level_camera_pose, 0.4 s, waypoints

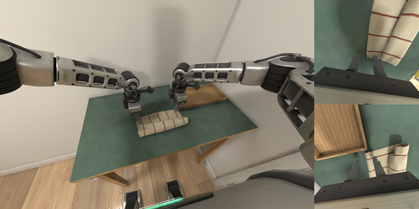R 102 439 384, 0 100 0, 26 0 -96, 35. L -104 439 322, 0 100 0, 27 0 -96, 35. Base. Head -12 48. Camera 473, 0 74 67, 100 0 0
R525610346500600500526500404035 L474610330500600500527500404035 B500500500 E500500

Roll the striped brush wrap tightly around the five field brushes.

R525615346500600499526499404035 L474615329500600500527500404035 E501497
